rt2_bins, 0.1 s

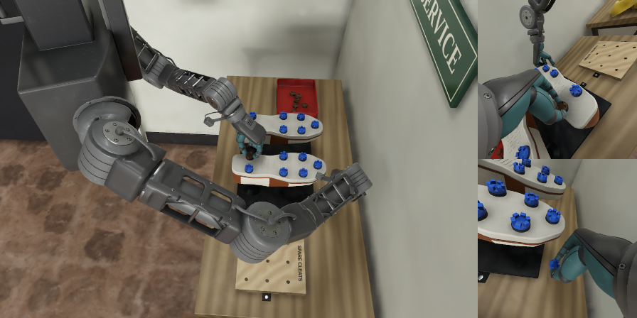R 587 -200 86, -24 -2 -97, 58 80 -16, 9, tips 15 30 124, 15 64 125, 6 44 63, -10 43 56. L 387 -35 170, 0 0 -100, -76 66 1, 11, tips 18 -28 124, 17 -62 125, 7 -45 63, -10 -43 56. Base. Camera 153 -757 1107, 16 60 -79, 96 -27 -1

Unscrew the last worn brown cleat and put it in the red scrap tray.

0 130 130 143 128 128 128 255 128 128 128 128 128 128 128 128 128 128 128 128 128 128 129 128 128 147 255 128 129 129 128 128 128 128 128 128 128 128 128 128 128 128
